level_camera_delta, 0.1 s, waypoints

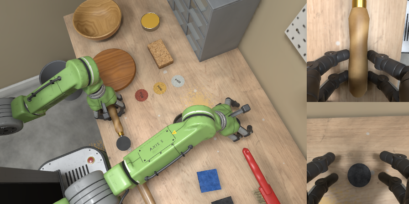R 228 758 196, 61 75 24, 36 0 -93, 65, tips 18 -41 146, 18 40 146, -18 41 146, -18 -40 147. L -202 805 242, 12 98 -16, -93 5 -37, 22, tips 18 19 146, 18 -19 146, -18 -18 146, -18 20 145. Camera 823, -6 94 32, 100 7 0

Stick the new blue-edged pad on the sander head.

R506520502500499500491t500504500i500496500m500496500r500504500 L500502500500500500486t500475488i500536480m500535481r500465483
